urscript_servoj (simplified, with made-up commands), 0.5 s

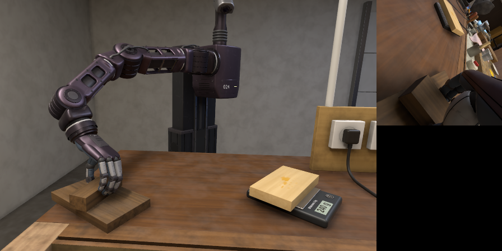R joints 83 92 -124 47 164 -58 -116, 292 -644 37, 10 -18 -98, 81 58 -2, 36, tips 12 11 105, 17 60 106, 3 59 106, -11 59 102, -23 57 92. Torso joints 735. Camera 763 -812 271, -74 65 -20, 66 75 2
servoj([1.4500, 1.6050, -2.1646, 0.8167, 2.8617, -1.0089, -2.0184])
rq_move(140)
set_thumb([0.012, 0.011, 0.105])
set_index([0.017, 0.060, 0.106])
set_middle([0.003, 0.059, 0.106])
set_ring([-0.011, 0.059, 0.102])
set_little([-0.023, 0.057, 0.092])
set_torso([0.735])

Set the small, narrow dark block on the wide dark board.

servoj([1.6602, 1.7065, -2.0696, 0.9501, 2.5020, -1.0438, -1.7757])
rq_move(0)
set_thumb([0.013, -0.018, 0.100])
set_index([0.017, 0.097, 0.099])
set_middle([0.003, 0.099, 0.099])
set_ring([-0.011, 0.096, 0.098])
set_little([-0.025, 0.093, 0.082])
